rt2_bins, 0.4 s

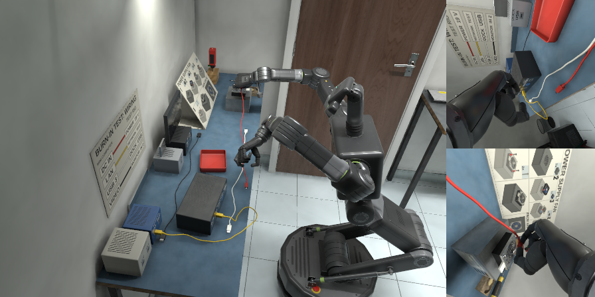R 584 -564 157, 11 -72 -68, 99 16 -1, 1, tips 17 34 106, 18 57 108, 7 45 63, -10 43 55, -22 42 51. L 482 77 118, -11 72 -68, -99 -15 0, 15, tips 17 -26 106, 17 -68 108, 6 -44 74, -10 -40 66, -22 -39 59. Base. Camera 435 1207 1112, 11 -78 -62, -99 -15 2

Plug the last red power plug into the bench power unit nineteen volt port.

0 128 129 128 128 128 128 253 128 128 128 128 128 128 128 128 128 128 128 128 128 128 128 128 129 128 128 128 128 215 128 128 128 128 128 128 128 128 128 128 128 128 128 128 128 128 129 128
